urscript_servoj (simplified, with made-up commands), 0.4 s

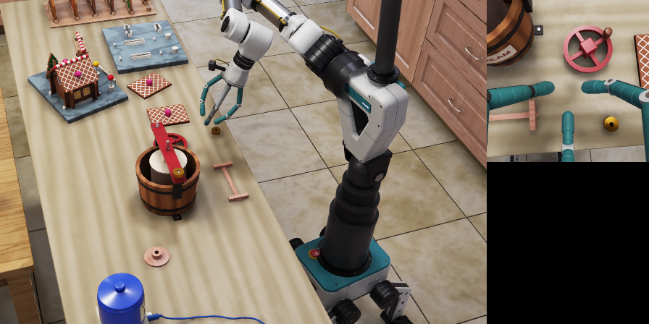R joints 146 75 -115 140 -92 89 17, 417 -269 137, 43 -10 -90, -65 -72 -24, 39, tips 0 -25 199, 22 13 199, -22 13 199. Torso joints 249. Base. Camera 1202 1118 1435, -41 -61 -68, -86 50 6
servoj([2.5507, 1.3066, -2.0140, 2.4378, -1.5989, 1.5461, 0.2996])
rq_move(199)
set_thumb([0.000, -0.025, 0.199])
set_index([0.022, 0.013, 0.199])
set_middle([-0.022, 0.013, 0.199])
set_torso([0.249])
set_base([0.000, 0.000, 0.0000])

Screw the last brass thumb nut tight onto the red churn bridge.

servoj([2.4902, 1.4491, -2.0593, 2.3556, -1.5133, 1.6249, -0.1729])
set_middle([-0.023, 0.014, 0.199])
